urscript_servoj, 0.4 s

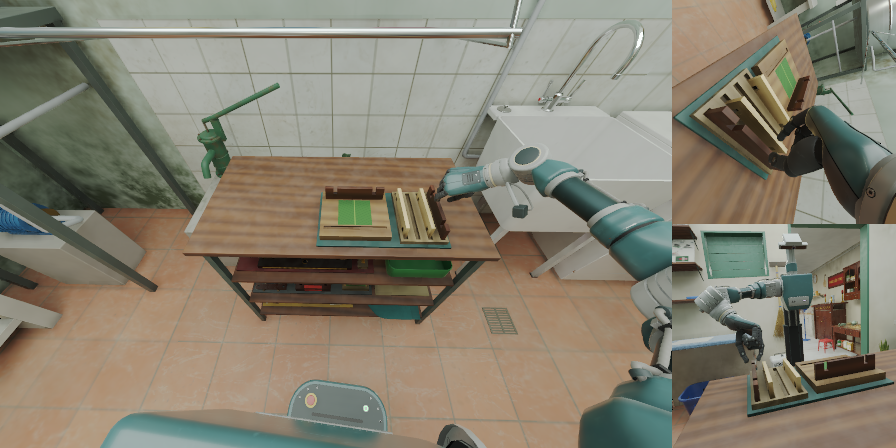R joints 76 54 -83 67 124 -58 -105, 656 -268 109, 46 4 -88, -9 100 0, 6, tips 21 29 125, 21 65 125, 5 34 76, -9 33 68, -19 34 61. Torso joints 680. Base. Camera 129 4 595, 62 7 -78, 11 -99 0
servoj([1.3304, 0.9408, -1.4431, 1.1754, 2.1577, -1.0053, -1.8376])
rq_move(240)
set_thumb([0.021, 0.029, 0.125])
set_index([0.021, 0.065, 0.125])
set_middle([0.005, 0.034, 0.076])
set_ring([-0.009, 0.033, 0.068])
set_little([-0.019, 0.034, 0.061])
set_torso([0.680])
set_base([0.000, 0.000, 0.0000])

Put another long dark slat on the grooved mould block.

servoj([1.3289, 0.9349, -1.4434, 1.1655, 2.1548, -1.0137, -1.8475])
rq_move(241)
